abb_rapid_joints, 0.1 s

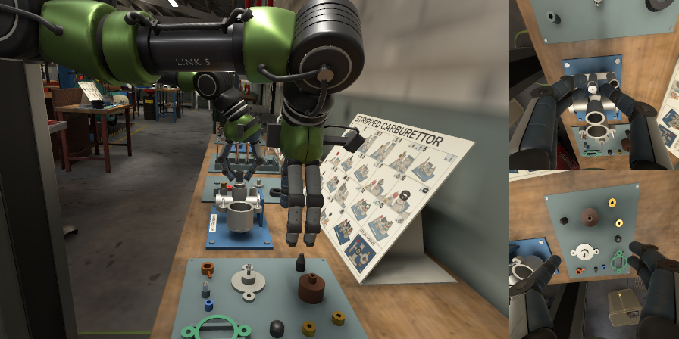R joints 14 4 89 40 -101 81, 481 -247 147, 0 0 -100, 0 -100 0, 99, tips 0 -59 145, 12 57 147, -12 57 147. L joints -26 -13 99 -14 -48 -157, 413 82 102, 0 0 -100, 99 -16 0, 21, tips 0 18 145, 12 -18 147, -12 -21 147. Torso joints 826. Base. Camera 388 -641 331, 8 96 -28, 100 -7 6
T_ROB_R: MoveAbsJ [13.7,4.3,88.7,39.5,-100.9,81.1], vmax, fine, tool0;
T_ROB_R: g_MoveTo 99.1;
T_ROB_R: Set_thumb [0.0,-58.7,145.4];
T_ROB_R: Set_index [11.5,57.5,146.7];
T_ROB_R: Set_middle [-11.5,57.5,146.7];
T_ROB_L: MoveAbsJ [-26.0,-13.0,99.0,-14.4,-48.2,-157.1], vmax, fine, tool0;
T_ROB_L: g_MoveTo 20.7;
T_ROB_L: Set_thumb [0.0,18.5,145.4];
T_ROB_L: Set_index [11.5,-18.1,146.8];
T_ROB_L: Set_middle [-11.5,-20.5,146.7];
Set_torso [825.6];
Set_base [0.0,0.0,0.0];

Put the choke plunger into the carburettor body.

T_ROB_R: g_MoveTo 99.2;
T_ROB_R: Set_thumb [0.0,-59.0,145.4];
T_ROB_R: Set_index [11.5,57.6,146.0];
T_ROB_R: Set_middle [-11.5,57.6,146.1];
T_ROB_L: MoveAbsJ [-22.3,-14.2,101.7,-26.9,-56.7,-135.0], vmax, fine, tool0;
T_ROB_L: Set_thumb [0.0,19.4,145.8];
T_ROB_L: Set_index [11.5,-17.9,146.9];
T_ROB_L: Set_middle [-11.5,-19.1,146.6];
Set_base [0.2,0.0,0.0];
